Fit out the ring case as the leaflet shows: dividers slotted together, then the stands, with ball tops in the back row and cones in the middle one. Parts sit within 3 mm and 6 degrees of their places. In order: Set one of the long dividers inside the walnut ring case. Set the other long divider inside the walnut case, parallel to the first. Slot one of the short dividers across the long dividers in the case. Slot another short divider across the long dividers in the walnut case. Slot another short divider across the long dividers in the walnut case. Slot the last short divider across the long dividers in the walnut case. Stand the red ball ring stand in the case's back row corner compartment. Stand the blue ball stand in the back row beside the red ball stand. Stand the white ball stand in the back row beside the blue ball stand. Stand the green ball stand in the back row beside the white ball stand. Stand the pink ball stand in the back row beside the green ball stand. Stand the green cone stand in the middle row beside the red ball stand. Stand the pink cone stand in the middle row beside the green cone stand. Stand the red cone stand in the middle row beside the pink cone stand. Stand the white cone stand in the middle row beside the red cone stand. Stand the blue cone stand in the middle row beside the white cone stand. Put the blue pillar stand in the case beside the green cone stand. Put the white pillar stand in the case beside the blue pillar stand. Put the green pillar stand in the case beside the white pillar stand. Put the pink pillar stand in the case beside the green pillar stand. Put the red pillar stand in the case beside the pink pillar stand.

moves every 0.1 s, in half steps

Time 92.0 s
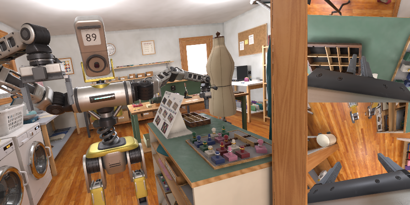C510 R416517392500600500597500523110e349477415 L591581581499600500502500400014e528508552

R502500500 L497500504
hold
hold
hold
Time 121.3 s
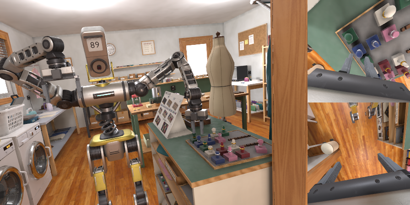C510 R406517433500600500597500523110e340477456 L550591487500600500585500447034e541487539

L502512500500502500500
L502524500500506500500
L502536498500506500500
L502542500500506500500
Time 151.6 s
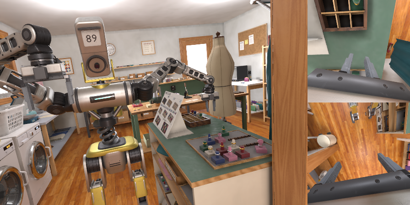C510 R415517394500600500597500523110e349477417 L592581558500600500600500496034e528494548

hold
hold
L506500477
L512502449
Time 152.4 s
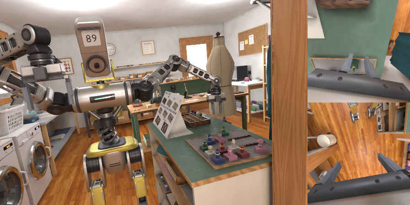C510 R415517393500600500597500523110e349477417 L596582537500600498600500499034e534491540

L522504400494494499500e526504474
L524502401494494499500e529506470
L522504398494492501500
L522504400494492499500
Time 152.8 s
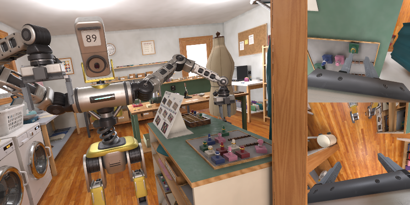C510 R415517393500600500597500523110e349477417 L601583515500600493600500505034e540491533

L524504401494494499500
L524504401494494499500
L522504400494492499500e530524466
L522504400494492499500
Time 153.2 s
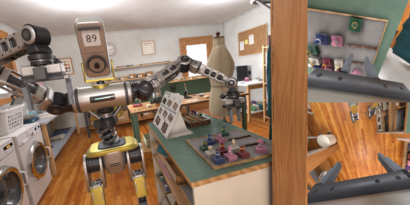C510 R415517393500600500597500523110e349478417 L606583492501599489599500510034e547495524

L524504401494494499500
L524504401494494499500
L524504401494494499500
L524504401494494499500
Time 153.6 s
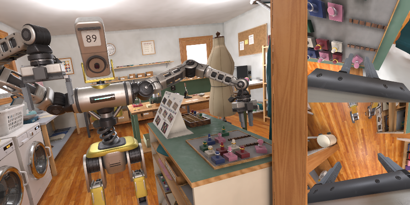C510 R415517393500600500597500523110e349478417 L611584470502599485599500515034e554503515

L521510404e526578464
L520516414496498497500
L515524444496498497500
L508528475
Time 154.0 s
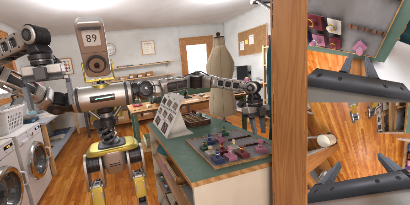C510 R415517393500600500597500523110e349477417 L615588453503599483598500518034e559521507

L504516490
L500504498500500500500
L500500500
hold
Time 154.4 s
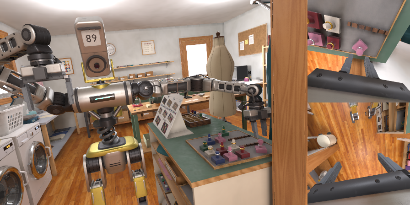C510 R415517393500600500597500523110e349477417 L615590451503599483598500518034e559524506

hold
hold
L500512502
L501526504
L502538502
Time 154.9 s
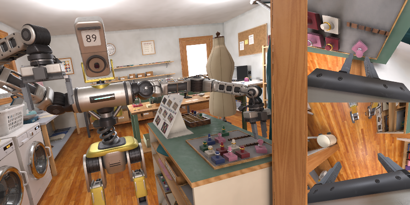C510 R415517393500600500597500523110e349477417 L615593452503599483598500518034e559525506

L500542500
L500534500
L500522500
L500510500
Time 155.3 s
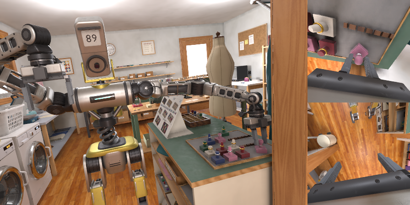C510 R415517393500600500597500523110e349477417 L616600452503598483598500518034e559529505

hold
hold
L500500500500500500466
hold
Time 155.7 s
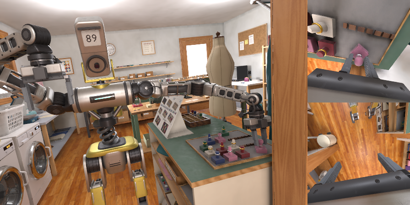C510 R415517393500600500597500523110e349477417 L615601452503599483598500518024e559529505

hold
hold
L500496500
L500478500
L500454500
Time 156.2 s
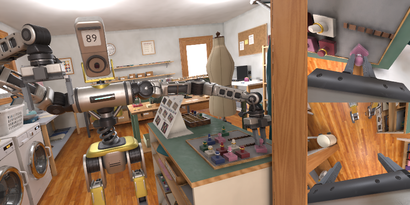C510 R415517393500600500597500523110e349477417 L616599452503599483598500518023e559528505

L497428506
L495412517
L489422545500498500500
L482444572500496500500
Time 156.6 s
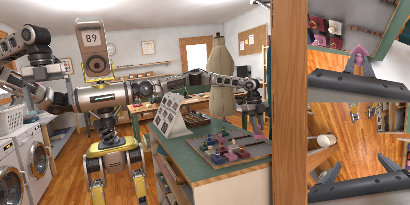C510 R415517393500600500597500523110e349477417 L614582457504599483598500518023e557512510

L479468594500492500500
L475488603500488502500e463438555
L475498603500486502500
L477502604500484500500
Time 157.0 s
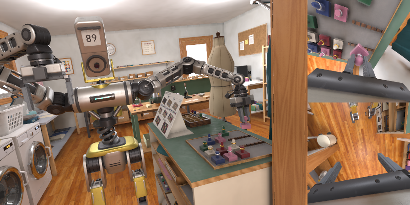C510 R415517393500600500597500523110e349477417 L609578478505598483596500527023e549496521

L477502604502484500500
L475500603502484502500
L475500603500486502500e461482544
L478500602500486500500e460488546
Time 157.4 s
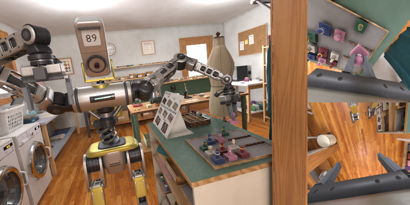C510 R415518393500600500597500523110e349477417 L604578502507598483592500538023e540490531

L476500601502484500500e461492542
L476500601502484500500
L477500604500486500500
L477498604500486500500
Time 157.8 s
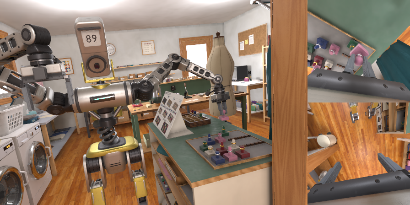C510 R415517393500600500597500523110e349478417 L599578524509598484587500549023e532489540

L476498601502484500500
L475500603502484500500e468510533
L477500604500484500500e470518536
L477500604500484500500e473520532
